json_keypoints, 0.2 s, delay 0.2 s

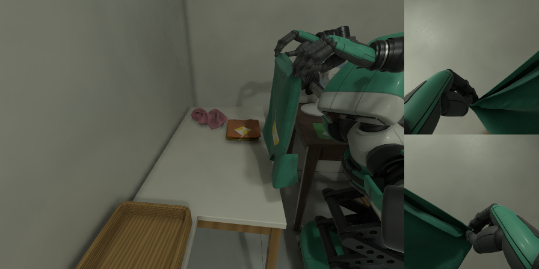R 427 -145 428, 76 17 -62, 61 13 78, 0, tips 18 49 120, 20 63 127, 4 57 125, -12 52 122, -28 54 109. L 415 133 429, 78 -8 -62, -61 7 -79, 0, tips 14 -60 115, 21 -53 124, 3 -56 125, -12 -51 122, -28 -53 109. Base. Camera 530 674 553, 23 -85 -48, -97 -22 -9
{"right": {"points": [334.9, -165.0, 502.8, 420.6, -146.1, 420.3, 432.7, -143.4, 436.0], "thumb": [18.3, 49.4, 120.0], "index": [20.0, 63.1, 126.5], "middle": [4.3, 56.7, 125.2], "ring": [-12.3, 52.1, 121.8], "little": [-28.1, 53.9, 109.3]}, "left": {"points": [320.9, 142.6, 503.0, 408.6, 134.0, 420.9, 420.9, 132.6, 436.6], "thumb": [13.6, -60.1, 115.1], "index": [21.1, -53.1, 124.1], "middle": [2.7, -55.8, 124.6], "ring": [-12.2, -50.7, 121.8], "little": [-27.9, -52.6, 109.2]}, "base": [0.0, 0.0, 0.000]}

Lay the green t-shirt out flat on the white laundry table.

{"right": {"points": [373.8, -163.2, 465.4, 455.2, -145.4, 378.4, 468.1, -142.6, 393.4], "thumb": [20.2, 73.7, 105.6], "index": [19.5, 36.6, 115.3], "middle": [4.6, 46.5, 119.6], "ring": [-12.3, 52.0, 121.8], "little": [-28.0, 54.3, 109.3]}, "left": {"points": [359.7, 142.8, 464.6, 443.1, 134.9, 378.0, 456.2, 133.4, 393.1], "thumb": [19.7, -73.6, 106.1], "index": [19.6, -36.0, 116.0], "middle": [4.8, -46.5, 120.3], "little": [-27.8, -53.2, 109.3]}, "base": [0.0, -0.1, 0.000]}
